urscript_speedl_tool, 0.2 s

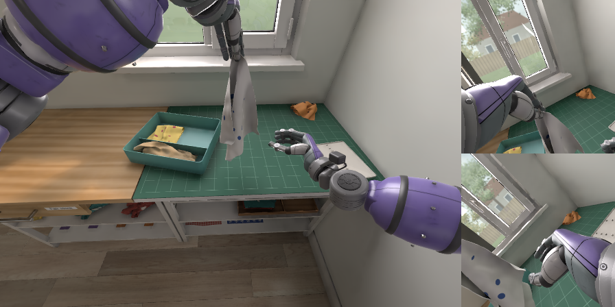R 137 340 400, -85 17 50, 51 -1 86, 34, tips 15 22 124, 21 71 126, 4 71 125, -13 72 121. L 16 117 431, 25 91 33, -3 34 -94, 0, tips 13 -43 124, 22 -49 125, 3 -50 125, -13 -47 122. Base. Head 2 45. Camera 515, 0 71 71, 100 0 0

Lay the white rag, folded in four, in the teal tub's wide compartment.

speedl(in_tool([0.008, -0.020, 0.017, -0.48, 0.06, 0.06]), a=5) # right
rq_move(165) # right
set_thumb([0.000, 0.000, 0.000]) # right
set_index([0.000, 0.000, 0.000]) # right
set_middle([0.000, 0.000, 0.000]) # right
set_ring([0.000, 0.000, 0.000]) # right
speedl(in_tool([0.000, 0.000, 0.000, 0.00, 0.00, 0.00]), a=5) # left
rq_move(255) # left
set_thumb([0.000, 0.000, 0.000]) # left
set_index([0.000, 0.000, 0.000]) # left
set_middle([0.000, 0.000, 0.000]) # left
set_ring([0.000, 0.000, 0.000]) # left
set_base([0.000, 0.000, 0.00])
set_head([0.00, 0.00])
